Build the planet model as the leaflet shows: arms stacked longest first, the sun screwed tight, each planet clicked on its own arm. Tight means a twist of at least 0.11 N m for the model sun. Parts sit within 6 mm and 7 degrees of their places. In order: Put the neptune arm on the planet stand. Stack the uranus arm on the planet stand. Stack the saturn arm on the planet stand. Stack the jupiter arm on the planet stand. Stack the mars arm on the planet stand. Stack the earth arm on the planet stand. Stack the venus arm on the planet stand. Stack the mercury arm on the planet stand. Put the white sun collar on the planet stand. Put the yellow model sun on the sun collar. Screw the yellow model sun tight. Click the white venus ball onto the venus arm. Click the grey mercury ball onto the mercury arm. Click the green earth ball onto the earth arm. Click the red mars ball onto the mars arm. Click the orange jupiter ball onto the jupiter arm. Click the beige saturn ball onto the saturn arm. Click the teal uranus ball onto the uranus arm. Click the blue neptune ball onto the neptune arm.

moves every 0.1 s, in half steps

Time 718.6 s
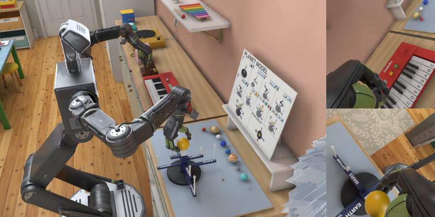C532 R505708509541589521419546462051t515513625i524579625m506579625r490540566l479539559e453664461 L463694674500600500402500520000t515457624i524449625m505449625r490459561l478460555e374667710

R496498507500590500500t500504500i500495500m500495500
R498498508500608500500t500504500i500495500m500495500e507496506
R500498508500616500500t501501500i499499500m500499500e505490505
R502498509500618500500t501506499i499497499m500497499r500500498l500500499
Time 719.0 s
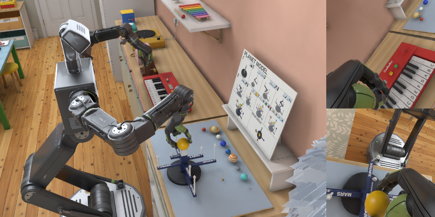C532 R505708509544589490414545522047t514515625i524577626m506577626r490540566l479539559e455663462 L463694674500600500402500520000t515457624i524449625m505449625r490459561l478460555e374667710

R505498507500620500500t502510498i499495499m500495498r500500497l501500497
R507500508500620500500t501511498i499494499m500494498
R507498506500620500500t501511499i499493500m500493499r500500497e495494497
R508498502500618500500i499493499r500500497l501500498
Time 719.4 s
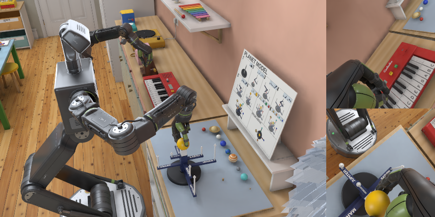C532 R506708510514589457471545585046t515516624i524577626m506577625r490540563l479539556e455662462 L463694674500600500402500520000t515457624i524449625m505449625r490459561l478460555e374667710

R508498500500620498500l501500498
R509498498500620498500r500500497l500500498
R509498496500618500500r500500497l500500498
R508498493500618500500e486496491
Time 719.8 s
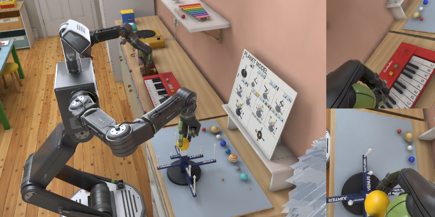C532 R507708510476589462547545576046t515516624i524577625m506576626r490540559l479539554e453663461 L463694674500600500402500520000t515457624i524449625m505449625r490459561l478460555e374667710

R506498491500620500500m500494498r500501497l500501498e484492490
R504498491500620500500
R502498490500620500500
R500498490500618500500
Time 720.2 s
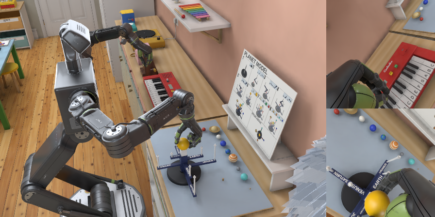C532 R507708509454589496588546511046t515516624i524577625m506576625r490541557l479540552e450662459 L463694674500600500402500520000t515457624i524449625m505449625r490459561l478460555e374667710

R498498489500618500500t499511498r499501499l500501499
R496498489500618500500
R494498490500620500500e493492496
R491498492500620500500t501512499r500502499l500501499
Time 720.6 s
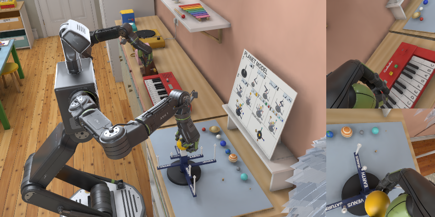C532 R507708509467589533565546440046t513516624i524576625m507576625r490542556l478541551e449662458 L463694674500600500402500520000t515457624i524449625m505449625r490459561l478460555e374667710

R489498494500620502500
R489498496500620502500
R488498497500620502500t505512499
R490498500500616502500e510490508
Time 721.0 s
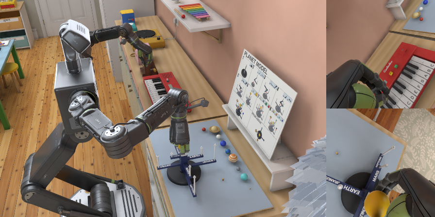C532 R506708508503588547494547412044t509516624i524576625m507576625r490543556l478542551e450662458 L463694674500600500402500520000t515457624i524449625m505449625r490459561l478460555e374667710

R491498502500602502500t509511499m499494499e510488508
R495500503500580500500
R500500502500546500500t512511499
hold
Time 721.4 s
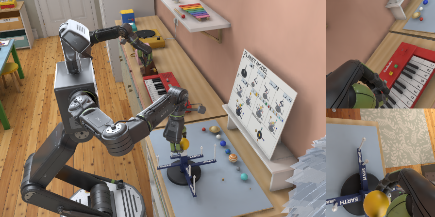C532 R505708508524589540454546424044t511516624i524576625m506575625r490543556l478542551e451661459 L463694674500600500402500520000t515457624i524449625m505449625r490459561l478460555e374667710

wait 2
Rt505506500i499497500m500497500
Rt499500500i500499500m501500500
Rt500498500i500502500m500502500
Rt500496500i500504500m500504500
Rt502492500i500509500m500509500r500499502l500499501
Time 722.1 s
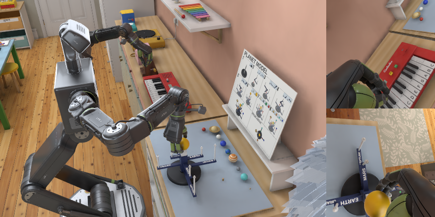C532 R506708508524589540454546425051t511513624i524579625m506579625r490543556l478542551e451661459 L463694674500600500402500520000t515457624i524449625m505449625r490459561l478460555e374667710

Rt503492500m500509500r500497503l501497503
Rt503495500m500506500r500499505l500498504
Rt503499500m500502500r500499504l501498506
R498494498i499500500r500501505
